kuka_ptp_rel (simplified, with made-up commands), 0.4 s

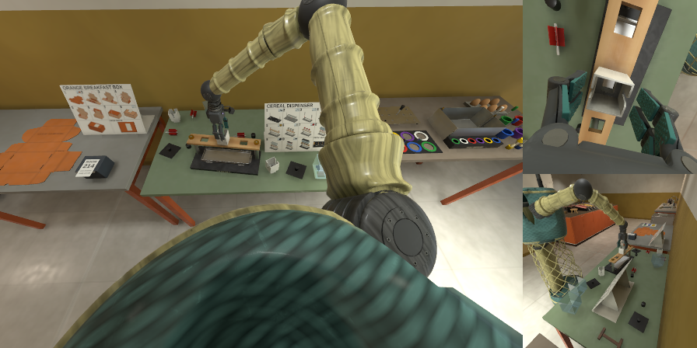R joints 112 33 38 91 -68 -52 -6, 809 -260 968, 0 -1 -100, -75 67 -1, 76. Torso joints 801. Base. Head -34 57. Camera 109 -40 1635, 45 -30 -84, -56 -83 0

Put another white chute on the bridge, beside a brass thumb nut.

PTP_REL {A1 6.36, A2 5.76, A3 -6.33, A4 9.82, A5 -3.33, A6 2.82, A7 20.72}
GRIP(82.5)
SET_torso({t1 -0.9})
